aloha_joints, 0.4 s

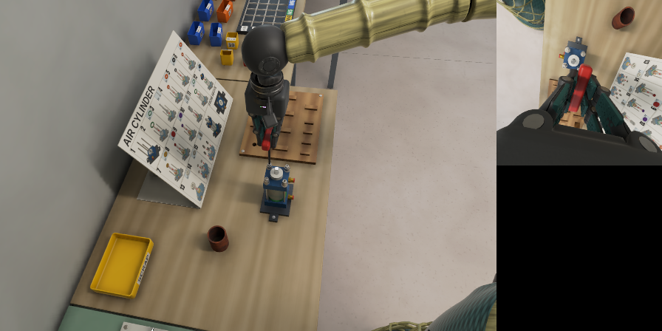R joints 157 30 36 100 -37 -79 111, 673 -188 258, 0 1 -100, 96 28 0, 17. Torso joints 453. Base. Camera 403 276 921, 33 -46 -83, -86 -51 -7
[2.734, 0.515, 0.632, 1.749, -0.651, -1.375, 1.930, 0.15, 0.453, 0.000, 0.000, 0.000]

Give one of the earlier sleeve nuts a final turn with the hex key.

[2.719, 0.535, 0.681, 1.724, -0.672, -1.428, 1.752, 0.00, 0.452, 0.000, 0.000, 0.000]
